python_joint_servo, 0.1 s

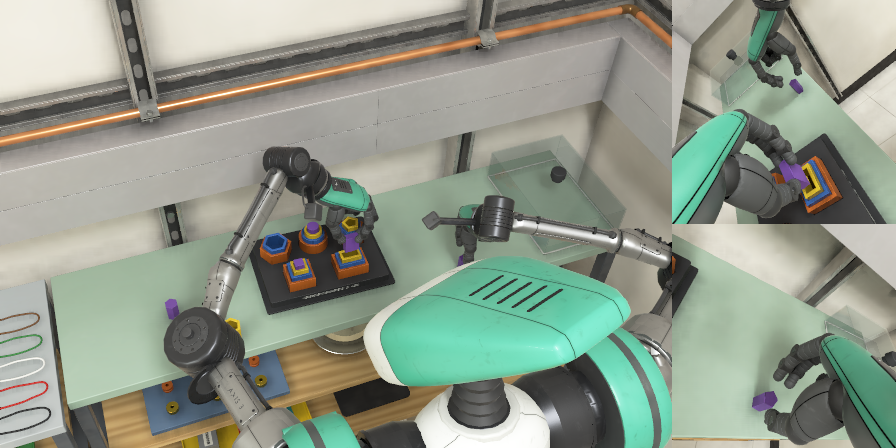R joints 100 66 -75 129 56 -93 81, 512 -226 880, 0 0 -100, 93 -37 0, 30, tips 15 24 125, 24 69 125, 6 69 125, -10 40 66, -21 39 59. L joints 101 20 -66 70 105 -83 -45, 580 -19 931, -1 -2 -100, 9 100 -2, 17, tips 15 -30 124, 23 -59 124, 5 -66 125, -10 -43 56, -22 -42 51. Torso joints 131. Base. Camera -303 346 1975, 64 -24 -73, -36 -93 0
right.servo_j([1.740, 1.152, -1.314, 2.250, 0.985, -1.631, 1.406])
right.gripper.move(0.030)
right.move_thumb(0.015, 0.024, 0.125)
right.move_index(0.024, 0.069, 0.125)
right.move_middle(0.006, 0.069, 0.125)
right.move_ring(-0.010, 0.040, 0.066)
right.move_little(-0.021, 0.039, 0.059)
left.servo_j([1.770, 0.348, -1.151, 1.225, 1.841, -1.452, -0.784])
left.gripper.move(0.017)
left.move_thumb(0.015, -0.030, 0.124)
left.move_index(0.023, -0.059, 0.124)
left.move_middle(0.005, -0.066, 0.125)
left.move_ring(-0.010, -0.043, 0.056)
left.move_little(-0.022, -0.042, 0.051)
torso.move(0.131)
base.move(0.000, 0.000, 0.000)

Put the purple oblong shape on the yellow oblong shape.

right.servo_j([1.740, 1.153, -1.314, 2.249, 0.984, -1.630, 1.406])
right.gripper.move(0.031)
right.move_middle(0.006, 0.070, 0.125)
right.move_ring(-0.010, 0.040, 0.065)
left.servo_j([1.771, 0.348, -1.153, 1.223, 1.839, -1.453, -0.778])
left.gripper.move(0.002)
left.move_thumb(0.013, -0.042, 0.121)
left.move_middle(0.005, -0.054, 0.121)
left.move_ring(-0.010, -0.042, 0.056)
left.move_little(-0.021, -0.041, 0.051)
